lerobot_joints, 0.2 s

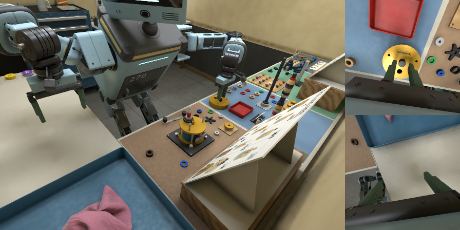R joints 68 128 -22 131 125 -83 20, 295 -439 211, 0 0 -100, 0 -100 0, 110. L joints 129 67 -94 130 -89 88 -117, 406 288 57, 0 0 -100, 0 -100 0, 31. Torso joints 289. Base. Camera 862 -513 577, -57 55 -61, 66 75 6
{"right_j1.pos": 68.2, "right_j2.pos": 127.8, "right_j3.pos": -21.9, "right_j4.pos": 130.7, "right_j5.pos": 124.5, "right_j6.pos": -82.6, "right_j7.pos": 20.2, "right_grip.pos": 100, "left_j1.pos": 128.6, "left_j2.pos": 67.3, "left_j3.pos": -94.5, "left_j4.pos": 130.2, "left_j5.pos": -89.0, "left_j6.pos": 88.4, "left_j7.pos": -117.0, "left_grip.pos": 28, "t1.pos": 288.7, "forward.pos": 0.0, "left.pos": 0.0, "turn_left.pos": 0.0}

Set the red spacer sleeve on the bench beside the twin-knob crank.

{"right_j1.pos": 68.2, "right_j2.pos": 127.8, "right_j3.pos": -22.0, "right_j4.pos": 130.7, "right_j5.pos": 124.5, "right_j6.pos": -82.6, "right_j7.pos": 20.2, "right_grip.pos": 100, "left_j1.pos": 130.4, "left_j2.pos": 65.7, "left_j3.pos": -92.5, "left_j4.pos": 129.8, "left_j5.pos": -86.1, "left_j6.pos": 90.7, "left_j7.pos": -115.8, "left_grip.pos": 28, "t1.pos": 288.7, "forward.pos": 0.0, "left.pos": 0.2, "turn_left.pos": 0.0}
